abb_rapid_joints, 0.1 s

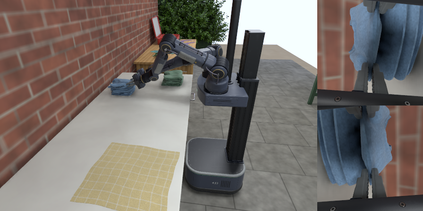R joints -56 101 -76 91 -10 -32 -8, 692 -63 888, 91 4 -41, 41 -1 91, 6. L joints -8 66 7 89 -158 44 53, 694 41 889, 91 -9 -40, -40 1 -91, 6. Torso joints 530. Base. Camera 227 1448 1457, 15 -88 -46, -99 -15 -3
T_ROB_R: MoveAbsJ [-55.7,101.5,-76.1,90.9,-10.5,-31.6,-8.0], vmax, fine, tool0;
T_ROB_R: g_MoveTo 5.8;
T_ROB_L: MoveAbsJ [-8.1,65.8,6.7,89.4,-157.7,43.9,53.5], vmax, fine, tool0;
T_ROB_L: g_MoveTo 6.4;
Set_torso [530.3];
Set_base [0.0,0.0,0.0];

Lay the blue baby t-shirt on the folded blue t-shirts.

T_ROB_R: MoveAbsJ [-55.7,101.6,-76.2,90.9,-10.3,-31.6,-8.1], vmax, fine, tool0;
T_ROB_R: g_MoveTo 0.1;
T_ROB_L: MoveAbsJ [-8.1,66.1,6.7,89.1,-157.8,44.0,53.5], vmax, fine, tool0;
T_ROB_L: g_MoveTo 0.0;
Set_base [0.0,-0.2,0.0];
